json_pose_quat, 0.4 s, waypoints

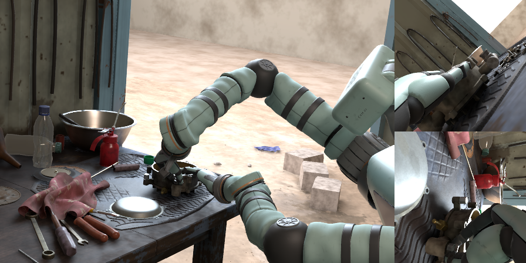R 577 -347 55, -48 -31 -82, 53 -84 0, 0, tips 13 30 104, 14 49 106, 6 36 60. L 531 -364 9, 33 -53 -78, -42 66 -62, 20, tips 58 -74 73, 26 -103 96, 4 -110 101. Camera 803 1079 545, -18 -95 -25, -98 16 9
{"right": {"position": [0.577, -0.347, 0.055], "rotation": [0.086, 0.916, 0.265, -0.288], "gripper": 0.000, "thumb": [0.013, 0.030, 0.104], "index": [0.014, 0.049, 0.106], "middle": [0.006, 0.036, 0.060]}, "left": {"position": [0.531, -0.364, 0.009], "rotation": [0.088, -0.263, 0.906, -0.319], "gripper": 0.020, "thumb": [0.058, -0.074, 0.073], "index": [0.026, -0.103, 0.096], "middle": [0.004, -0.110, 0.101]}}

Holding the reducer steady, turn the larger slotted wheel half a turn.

{"right": {"position": [0.579, -0.348, 0.052], "rotation": [0.102, 0.900, 0.315, -0.283], "thumb": [0.015, 0.054, 0.093], "index": [0.017, 0.026, 0.093], "middle": [0.006, 0.036, 0.056]}, "left": {"position": [0.531, -0.366, -0.004], "rotation": [0.088, -0.261, 0.915, -0.296], "gripper": 0.005, "index": [0.024, -0.069, 0.105], "middle": [0.004, -0.109, 0.102]}}
